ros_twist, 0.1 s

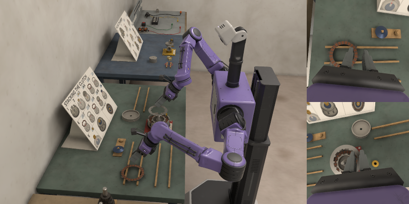R 427 -50 125, 62 -3 -78, -3 -100 1, 14. L 509 337 68, 57 -9 -82, -17 -99 0, 30. Base. Camera 332 1481 1065, 7 -85 -52, -100 -8 1

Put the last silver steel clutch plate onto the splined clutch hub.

right_twist: {linear: {x: -0.004, y: 0.015, z: 0.000}, angular: {x: 0.00, y: 0.00, z: 0.04}}
right_gripper: {position: 0.000}
left_twist: {linear: {x: 0.000, y: 0.000, z: 0.000}, angular: {x: 0.00, y: 0.00, z: 0.00}}
left_gripper: {position: 0.030}
cmd_vel: {linear: {x: 0.000, y: 0.000}, angular: {z: 0.00}}
